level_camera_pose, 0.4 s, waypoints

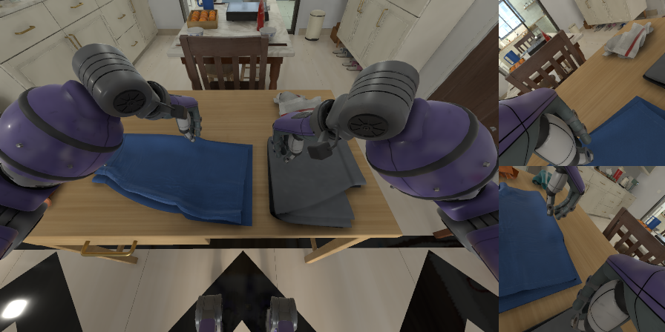R 82 322 261, 0 100 0, -58 0 82, 5, tips 15 37 124, 21 57 126, 4 57 125, -12 57 122. L -146 321 330, 0 100 1, -22 1 -98, 6, tips 15 -37 125, 21 -57 126, 4 -57 125, -12 -58 122. Base. Head 0 54. Camera 1216, 0 81 58, 100 0 0
R520580315500600500442500582005t500500500i500500500m500500500r500500500 L463580333500600501478501402006t500500500i500500500m500500500r500500500 B500500500 E500500

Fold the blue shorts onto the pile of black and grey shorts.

Rt500500501m500499500r500501500 L463580332500600501478501402006t500500499 B528450502
